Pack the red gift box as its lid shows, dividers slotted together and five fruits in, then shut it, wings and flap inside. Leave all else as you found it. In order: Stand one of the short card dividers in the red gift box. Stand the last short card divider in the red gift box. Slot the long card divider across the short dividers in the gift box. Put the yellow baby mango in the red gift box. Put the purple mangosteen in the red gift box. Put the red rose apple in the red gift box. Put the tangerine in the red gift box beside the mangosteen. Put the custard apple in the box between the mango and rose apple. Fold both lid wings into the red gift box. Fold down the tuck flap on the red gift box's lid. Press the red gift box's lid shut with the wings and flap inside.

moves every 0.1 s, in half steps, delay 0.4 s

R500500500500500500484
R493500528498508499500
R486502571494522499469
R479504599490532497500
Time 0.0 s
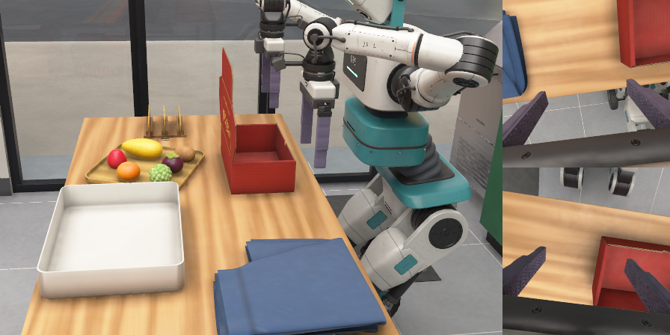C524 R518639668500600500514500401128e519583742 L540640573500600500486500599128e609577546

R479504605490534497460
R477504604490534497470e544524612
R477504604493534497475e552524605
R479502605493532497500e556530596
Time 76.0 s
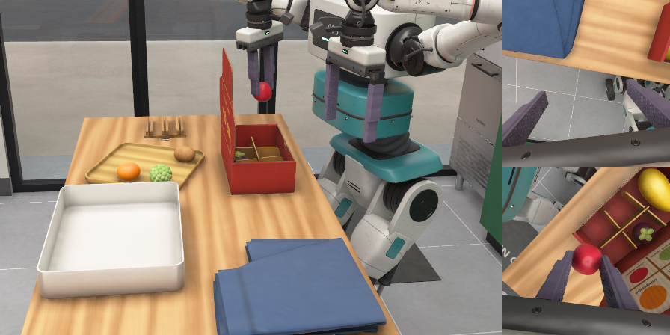C524 R513631652507600507434510426043e476569718 L554615549500600500455500589128e629553545

R500540498
R500512500
hold
hold
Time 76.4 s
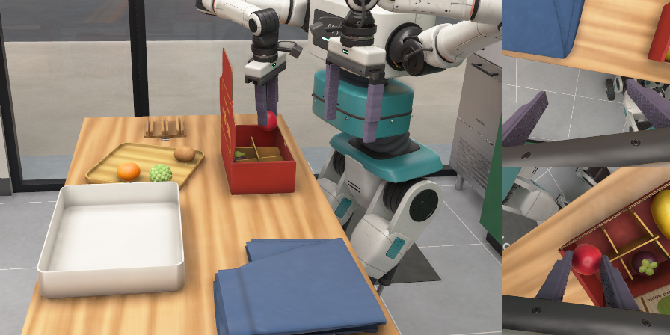C524 R516649646507599512448514416043e476577704 L554615549500600500455500589128e629553545

R500518500
R500536500
R500544500
R500542500
R500538500
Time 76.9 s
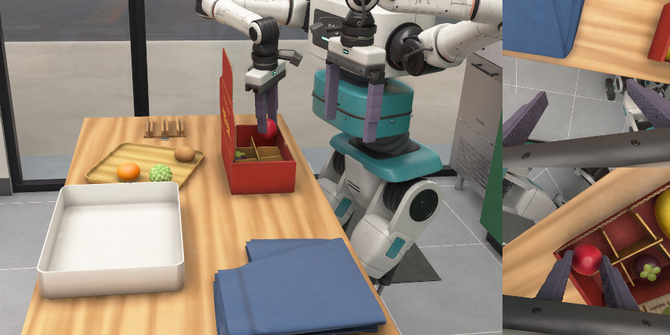C524 R516652646507599511448513416043e475581703 L554615549500600500455500589128e629553545

R500536500
R500532500
R500526500
R500514500
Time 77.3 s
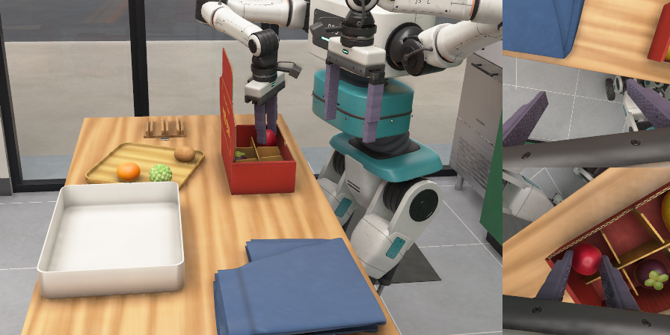C524 R516662646507599511448513416043e475586703 L554615549500600500455500589128e629553545

hold
hold
R500500500
hold
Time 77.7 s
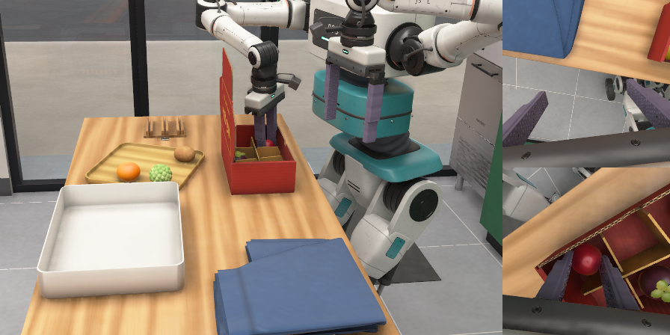C524 R516668646507599511448513416044e475588702 L554615549500600500455500589128e629553545

hold
hold
R500500500500500500510
R500500500500500500507
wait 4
R500490500
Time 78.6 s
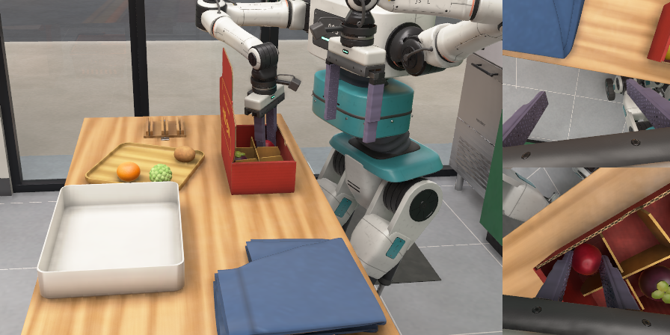C524 R516668646507599511448513416043e475589702 L554615549500600500455500589128e629553545

R500466500
R500438500
R500418500
R499410506500504500505
